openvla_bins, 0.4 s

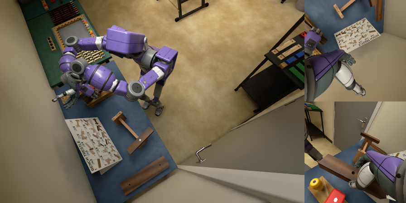R -424 -70 1197, 14 15 98, 76 62 -20, 38, tips 16 20 124, 21 73 125, 4 73 125, -13 73 121. L -466 11 820, -70 68 -22, -8 -37 -92, 87, tips 15 4 124, 21 -98 126, 4 -98 125, -13 -98 122. Base. Camera 2111, -6 -36 -93

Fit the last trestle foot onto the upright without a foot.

136 137 125 128 128 128 62 127 128 128 128 128 128 128 128 128 128 128 128 128 128 128 128 128 128 231 128 128 128 128 128 128 128 128 128 128 128 128 128 128 128
